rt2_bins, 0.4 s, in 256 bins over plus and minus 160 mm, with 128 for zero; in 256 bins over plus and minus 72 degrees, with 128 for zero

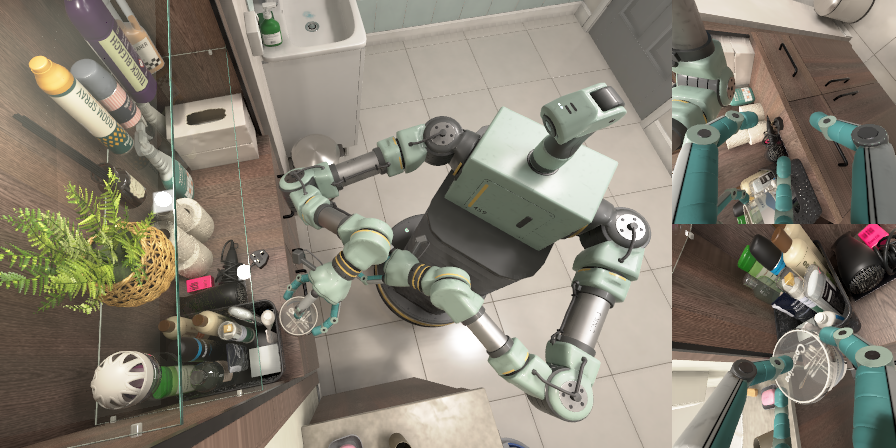R 578 -270 1120, 82 -24 -53, -52 11 -85, 59, tips 0 3 142, 50 24 148, -49 24 148. L 359 -228 1048, 0 -84 -54, -49 47 -74, 67, tips 0 41 147, 36 -21 147, -36 -21 147. Camera 598 -144 1912, -29 -21 -94, -56 83 -1

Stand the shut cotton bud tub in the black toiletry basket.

0 142 155 133 130 125 127 175 128 128 128 128 128 128 128 128 128 128 128 128 128 128 128 135 128 128 128 128 128 128 128 128 128
